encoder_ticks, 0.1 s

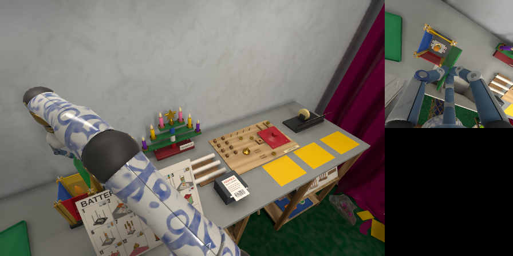R joints -33 45 -11 53 6 73 117, 620 286 340, 16 3 -99, -4 -100 -4, 0, tips 0 -9 147, 6 5 146, -5 5 146. Torso joints 581. Base. Camera 16 113 858, 68 -34 -65, -45 -89 0
1669,2564,1919,2649,2118,2881,3382,0,0,-9,147,6,5,146,-5,5,146,581,0,0,2048

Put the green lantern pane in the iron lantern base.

1669,2565,1919,2654,2118,2876,3381,0,0,5,140,-8,-5,136,8,-5,136,581,0,0,2048
